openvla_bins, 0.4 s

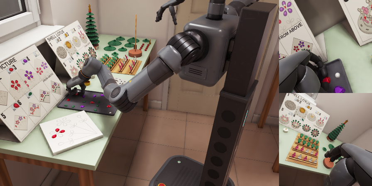R 160 -427 1453, -3 87 50, -83 -30 47, 96, tips 17 -13 122, 29 106 123, 6 107 125, -18 107 121. L -345 11 1335, -3 82 57, 100 0 5, 4, tips 17 -31 107, 25 -59 109, 6 -44 68, -13 -40 60. Camera 1455, 3 -86 -50

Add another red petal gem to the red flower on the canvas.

128 128 128 128 128 128 255 128 128 128 128 128 128 128 128 128 128 128 128 128 119 122 128 128 128 1 128 127 128 128 129 128 128 127 126 128 127 126
